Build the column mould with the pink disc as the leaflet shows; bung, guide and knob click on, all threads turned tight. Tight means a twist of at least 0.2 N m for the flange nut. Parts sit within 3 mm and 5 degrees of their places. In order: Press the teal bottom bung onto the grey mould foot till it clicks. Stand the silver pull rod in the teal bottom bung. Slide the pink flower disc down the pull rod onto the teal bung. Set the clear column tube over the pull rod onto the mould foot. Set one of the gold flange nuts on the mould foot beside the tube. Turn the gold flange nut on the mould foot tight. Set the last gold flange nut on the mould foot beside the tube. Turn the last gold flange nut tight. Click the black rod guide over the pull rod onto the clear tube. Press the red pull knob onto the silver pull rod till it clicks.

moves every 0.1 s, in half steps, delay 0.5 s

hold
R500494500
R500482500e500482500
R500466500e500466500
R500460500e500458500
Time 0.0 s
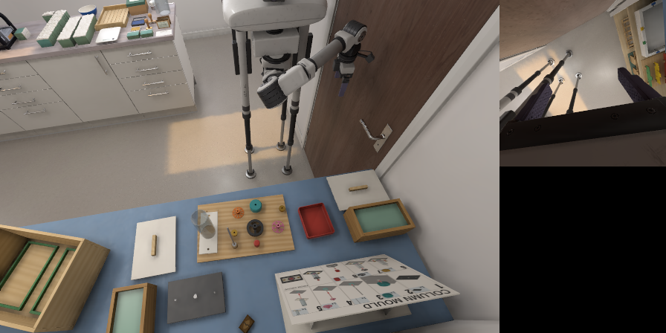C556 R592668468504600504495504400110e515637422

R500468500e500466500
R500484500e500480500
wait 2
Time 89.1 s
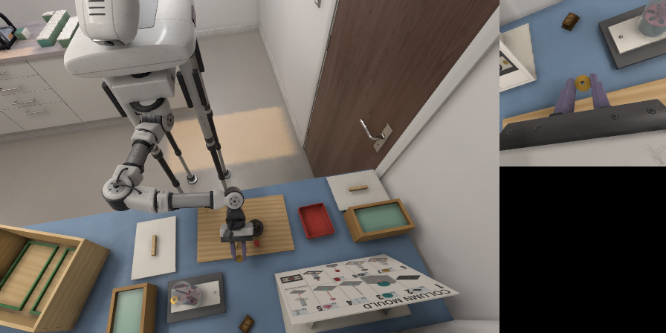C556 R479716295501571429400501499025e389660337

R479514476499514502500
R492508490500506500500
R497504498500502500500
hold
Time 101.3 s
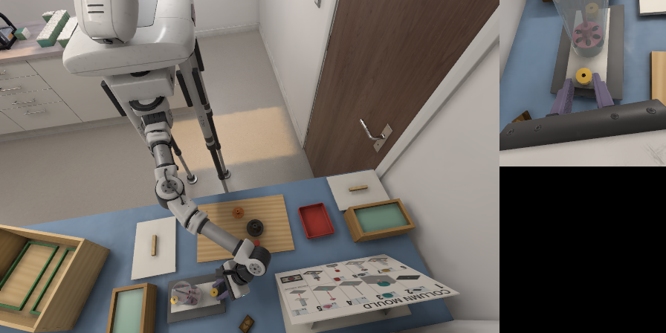C556 R462724273436571470458500591032e425670341

R546500513
R536500526
R506500525
R470498508
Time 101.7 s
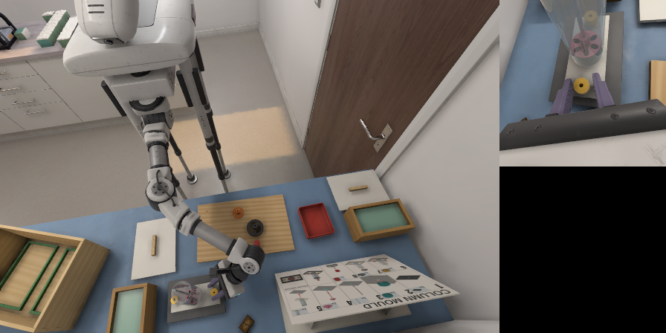C556 R456724271436571469458501591032e419669339

R454498487
R466502475
R491506476
R527504493
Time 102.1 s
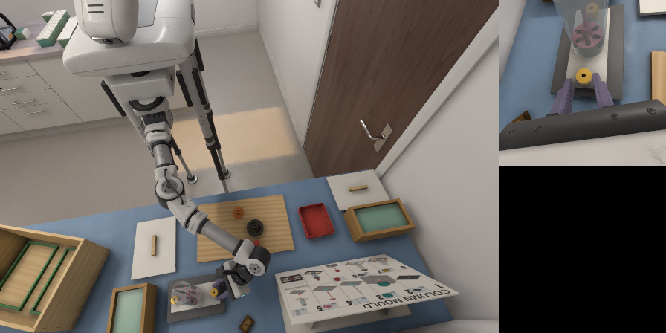C556 R461724273436571470458500591032e425670341

R546500513
R538500518
R515500514
R499500509
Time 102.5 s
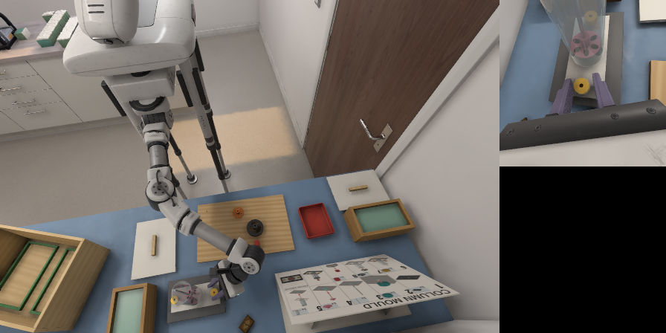C556 R456724271436571469458501591032e419669339

R497498505
hold
hold
R499500506
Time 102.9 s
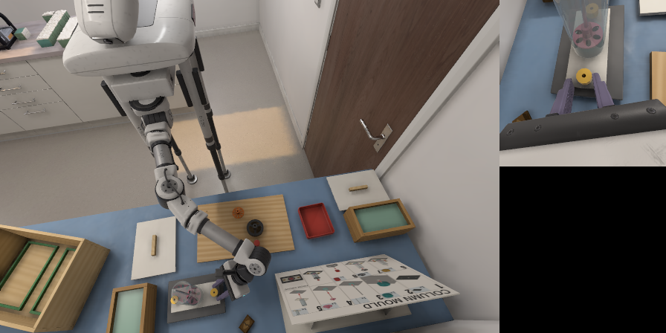C556 R461724272436571470458500591032e426670341

R491502511
R472502500
R459500483
R462502470
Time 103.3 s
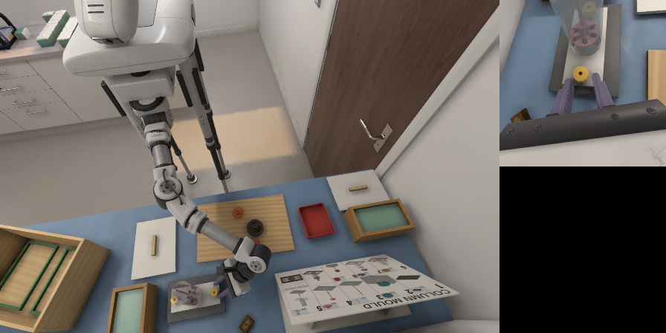C556 R461724273436571470458500591032e424669341

R488506474
R526504492
R547500514
R536500526
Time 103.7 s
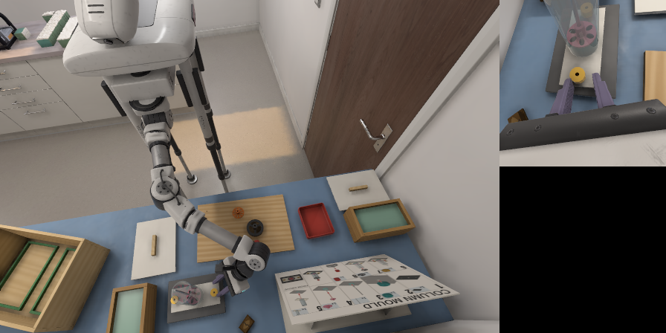C556 R460724274437571469457501590033e421669340

R506500525
R470500508
R454498487
R466502475
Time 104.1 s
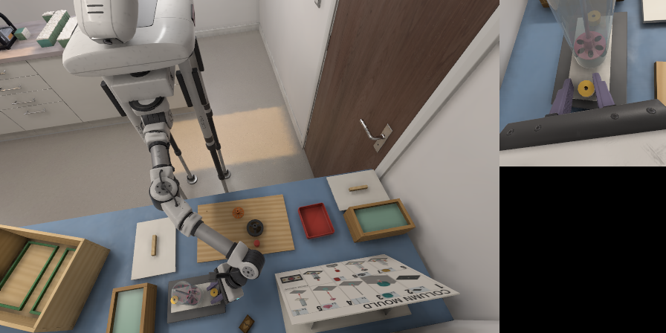C556 R457724270436571471459500591033e422669340

R491506476
R526504492
R546500513
R536500526
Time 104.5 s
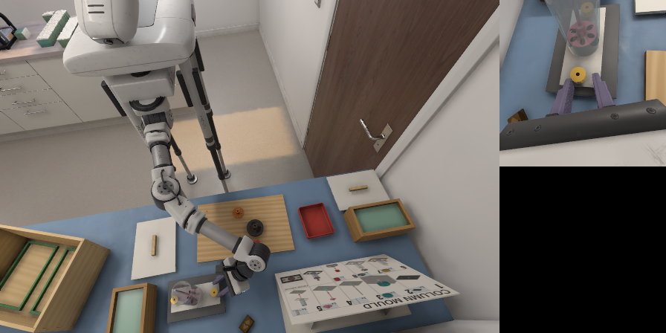C556 R460724274436571469457501590033e421669340

R505500526
R470500508
R454498487
R467502473
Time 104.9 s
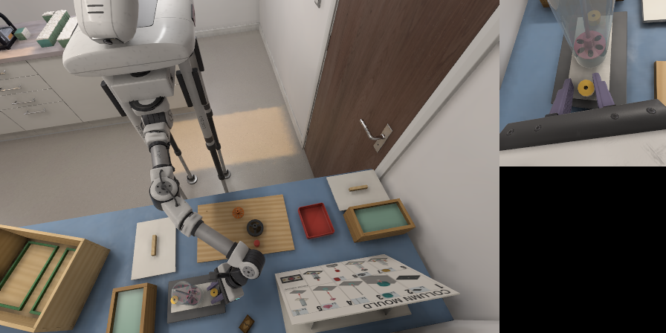C556 R457724270436571471459500591033e423669340

R489508475
R521508489
R546500513
R538500527
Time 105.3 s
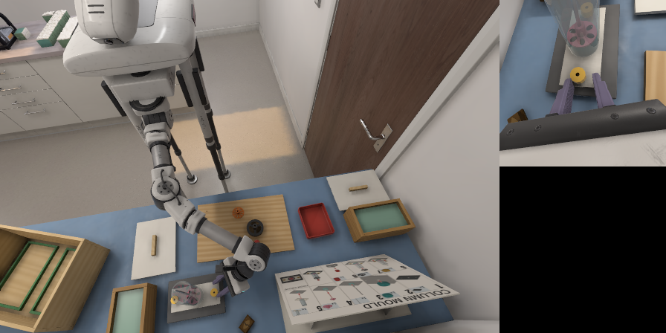C556 R460724274436571469457501590033e421669340

R511500528
R472498509
R454498487
R462500470
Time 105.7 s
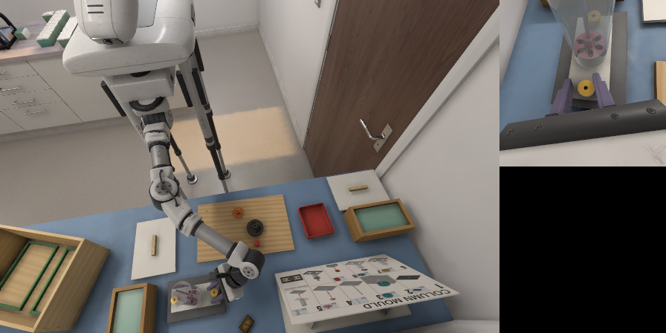C556 R457724270436571471459500591033e422669340

R480506467
R516508489
R546500513
R542498520
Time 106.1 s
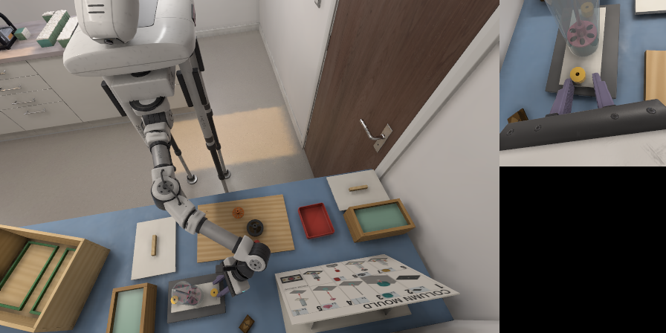C556 R461724274437571469457501590032e422669340

R519500518
R500500512
hold
hold
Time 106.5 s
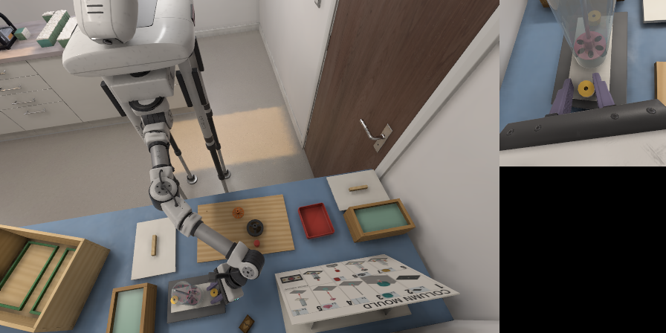C556 R457724270436571471458500591033e422669340

hold
R497500505
R490500508
R472500497
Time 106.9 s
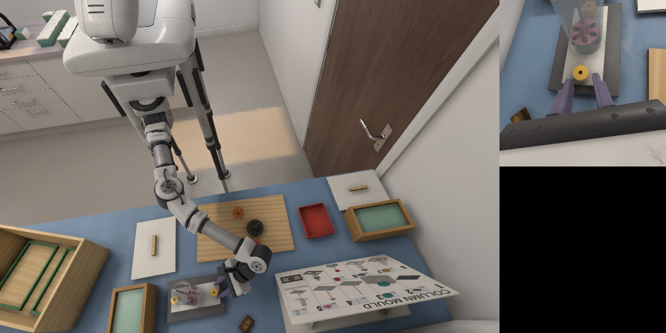C556 R462724273436571470458500591032e425669341

R457500482
R462500470
R480504467
R519506488
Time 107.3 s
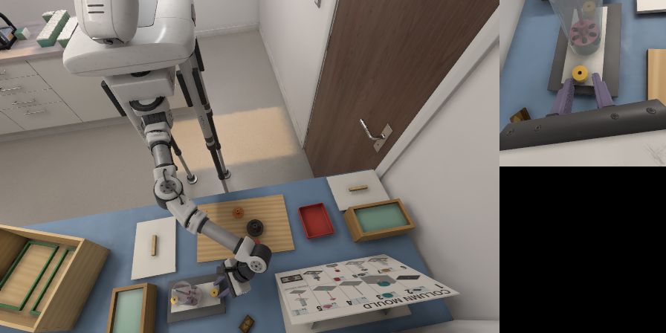C556 R461724274436571470458500591032e424669341

R547502514
R538500527
R511500528
R472498509
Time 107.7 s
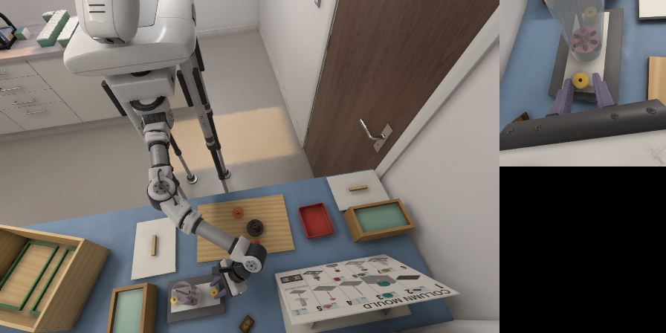C556 R457723272437571469457501590032e419668339

R454498487
R462502473
R481506470
R519506488
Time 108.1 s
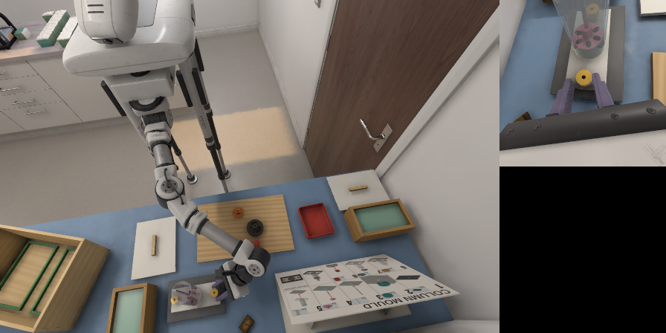C556 R461724272436571470458500591032e425669341

R547500514
R539498528
R510498529
R472498509
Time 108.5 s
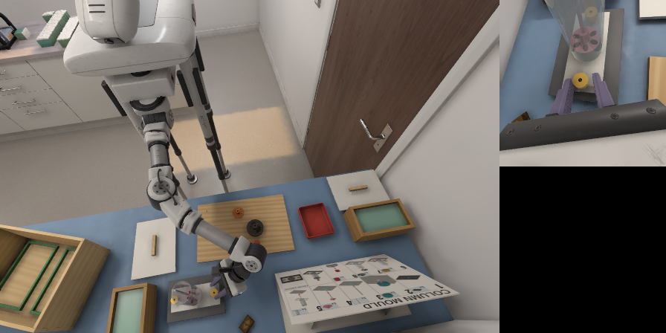C556 R457723272437571469457501590032e419668339

R454500487
R467504473
R488512474
R520508491
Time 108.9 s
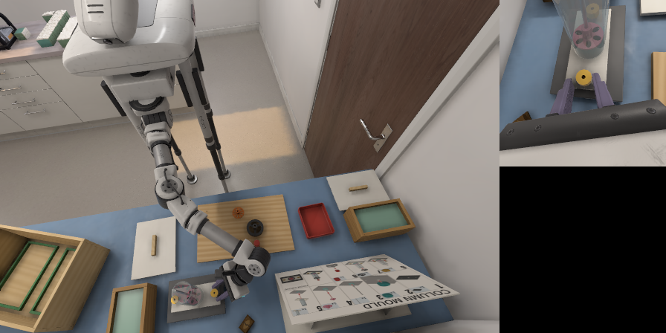C556 R461724272436571470458500591032e425669341

R546500513
R541498522
R521498519
R501498510
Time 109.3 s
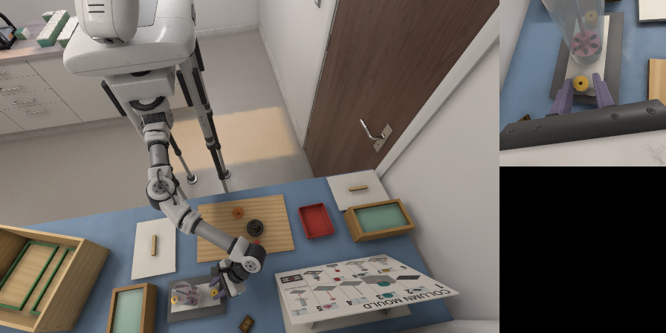C556 R457723271437571469457502590032e420668339

hold
hold
hold
hold
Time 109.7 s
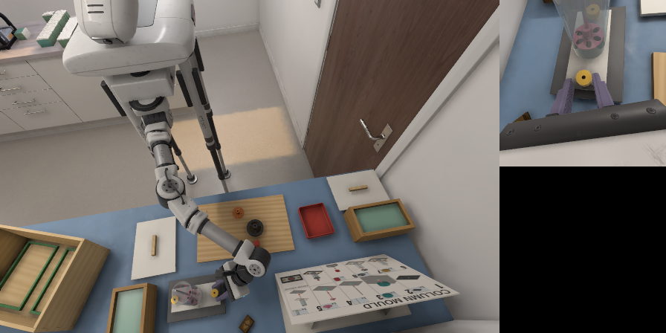C556 R461725272435570470458500591032e426670341

R495500497
R491500495
R485500491500496500500
R483502490500490500500
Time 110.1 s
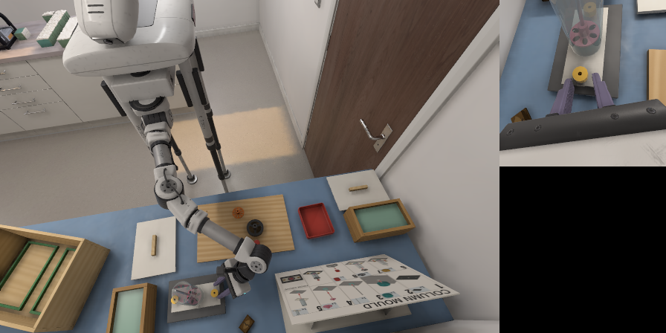C556 R462724273436571470458500591032e425669341

R486500489500482500500
R492500493500474500500
R499500497500468500500e443494490
R501502498500464500500
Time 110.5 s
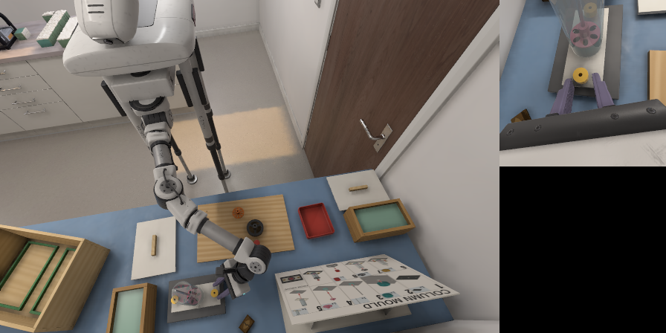C556 R461724273436571470458500591032e424669341

R501502498500462500500
R501502498502462501500
R503500499502464501500
R503500499500468500500
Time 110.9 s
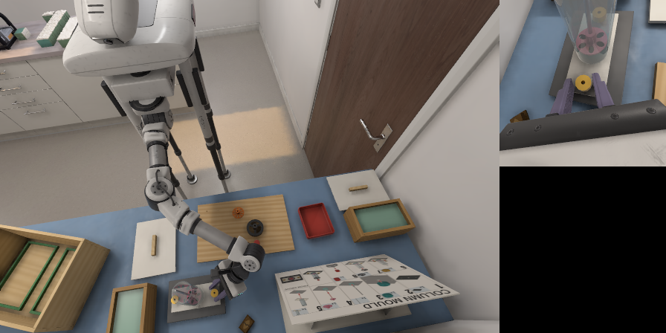C556 R458724271440571463448501585032e417667339

R502500501500474500500
R500500500500482500500
hold
hold
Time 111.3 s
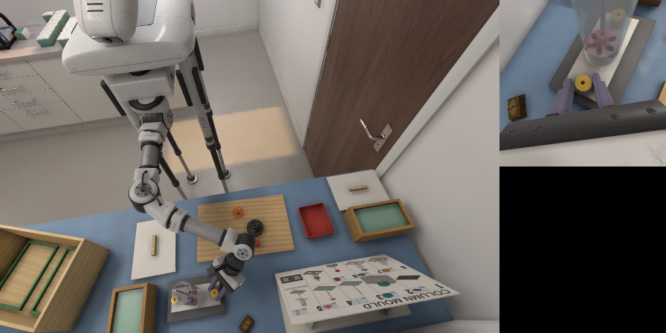C556 R458725270452570448427500569032e405665337

hold
R500500500501500498468
hold
R500500500500500500500
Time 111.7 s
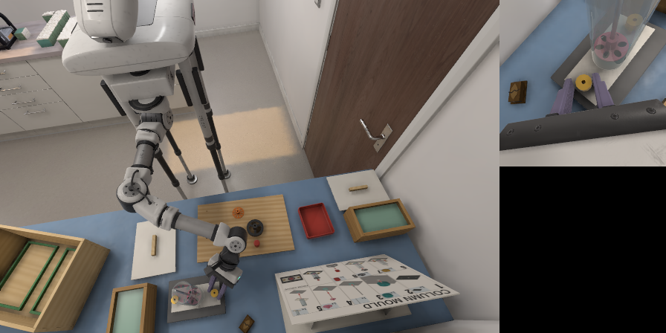C556 R459724270462570440416500554032e398663336

hold
hold
hold
R503500499500502500500
R501500498500506500500
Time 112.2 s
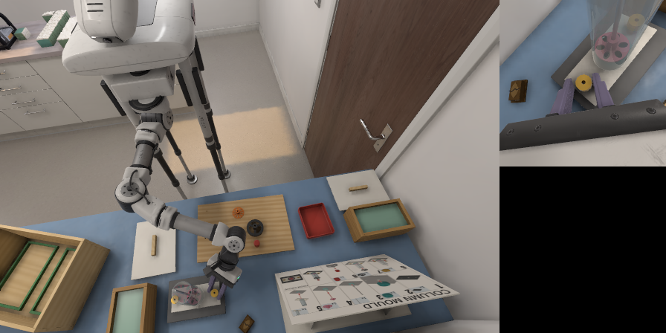C556 R459724270463571440415501553032e397663336

R501500498498514499500
R500500500498524499500
R500500500498532499500
R500500500498534499500
